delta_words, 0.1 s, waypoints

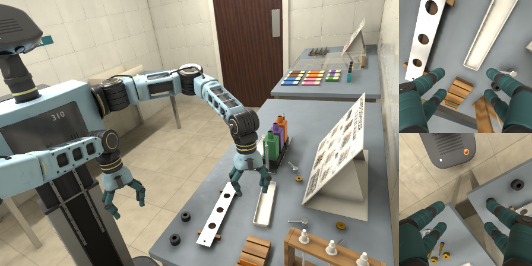R -309 514 583, 5 99 -10, 86 1 51, 60, tips 19 -38 131, 19 38 131, -19 38 131, -19 -39 131. L 73 545 628, 0 99 -10, 100 0 2, 60, tips 19 38 131, 19 -38 131, -19 -38 131, -19 38 131. Base. Camera 686, -8 46 89, 99 17 0

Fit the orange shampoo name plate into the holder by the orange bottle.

R right 0 tipleft 1 open 1i500500500m500500500r500501500 L left 23 down 33 near 100 cw 17 close 1t500500500i500500500m500500500r500500500 B500500500
